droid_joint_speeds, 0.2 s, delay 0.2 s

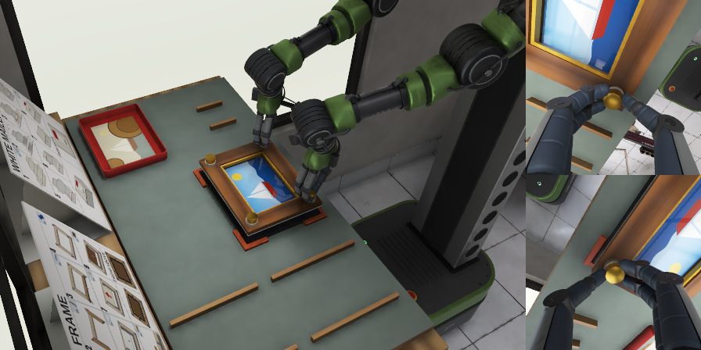R joints -10 34 46 -17 -107 -33, 618 -149 957, 11 9 -99, 74 66 15, 15, tips 0 -16 145, 12 16 146, -12 16 146. L joints -14 38 39 17 -103 32, 618 67 959, 14 3 -99, -94 -31 -15, 15, tips 0 17 146, 12 -13 146, -12 -16 146. Torso joints 835. Base. Camera 1182 753 1886, -37 -60 -71, -87 49 5

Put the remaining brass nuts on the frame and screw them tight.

[0.13, -0.08, 0.14, 1.06, 0.24, 2.07, 1.00, 0.000, 0.000, 0.000, 0.000, 0.000, 0.000, 0.000, 0.000, 0.000, -0.14, -0.16, 0.30, -1.07, 0.18, -2.02, 1.00, 0.000, 0.000, 0.000, 0.000, 0.000, 0.000, 0.000, 0.000, 0.000, 0.000, 0.000, 0.000, 0.00]
